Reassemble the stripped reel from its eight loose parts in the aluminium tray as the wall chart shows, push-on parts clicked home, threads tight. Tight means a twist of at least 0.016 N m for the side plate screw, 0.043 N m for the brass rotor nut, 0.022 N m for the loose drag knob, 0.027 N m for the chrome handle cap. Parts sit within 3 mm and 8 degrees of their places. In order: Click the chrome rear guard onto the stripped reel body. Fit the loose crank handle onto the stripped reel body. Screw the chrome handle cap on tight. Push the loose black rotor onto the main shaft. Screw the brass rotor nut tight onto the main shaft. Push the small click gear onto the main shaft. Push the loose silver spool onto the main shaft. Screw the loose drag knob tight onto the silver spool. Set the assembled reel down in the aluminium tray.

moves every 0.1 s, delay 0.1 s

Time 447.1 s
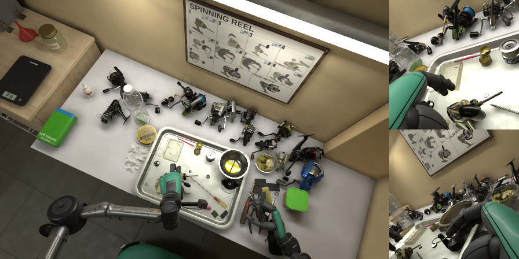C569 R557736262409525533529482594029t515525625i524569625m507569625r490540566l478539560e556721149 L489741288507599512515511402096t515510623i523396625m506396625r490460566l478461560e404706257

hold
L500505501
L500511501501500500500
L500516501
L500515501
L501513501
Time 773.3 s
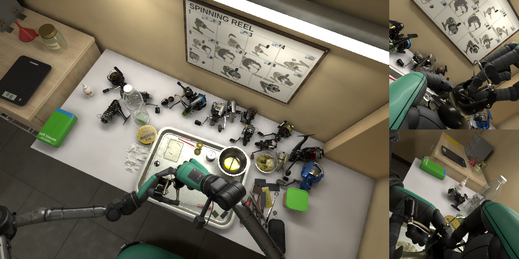C569 R495701285475596509436477574000t514538623i517553624m507544567r490541560l478540554e570669195 L490713278599505484484500401081t515502625i523406625m505405625r490457555l478458551e360691249

R498500499489544504500t503509497i501494498m500501499r500501499l500501499e499491502
R498500500489545504500t504510497i501493497m500501498r500501498
R498500500489546504500t505511497i501492497m500500497l500501498
R499500501489547504500t504510497m500500497r499501498
R500501500489543503500t501505498i501496499m500500499
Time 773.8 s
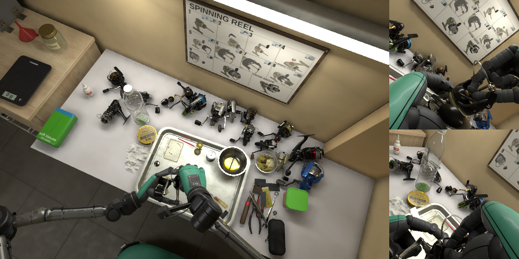C569 R494701285474596509508492599000t517542623i517551623m507544565r490542558l478541552e567665200 L490713278599505484484500401081t515502625i523406625m505405625r490457555l478458551e360691249

R499501500493528502500t498499500i500501500m500500501r500500501l500500501 Lt502456496i501525500m499517498
Rt497496500i500502500m500500502
Rt497496500i499503500
Rt498496500
Rt499497500i499503500
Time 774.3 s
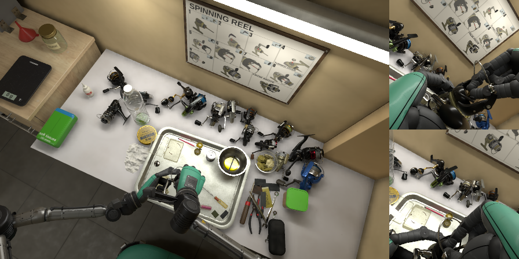C569 R494701285474596510540501592000t515538623i517553624m507545565r490542559l478541553e563663205 L490713278599505484484500401081t514502625i523406625m505405625r490457555l478458551e360691249

R500500499500496499500i500502500
R501497499504480498500m500500501e511502487
R503495499508464496500t500498501
R503496499511456496500m500500501
R502498499512454496500i499502501m500500502r500499502l500500501
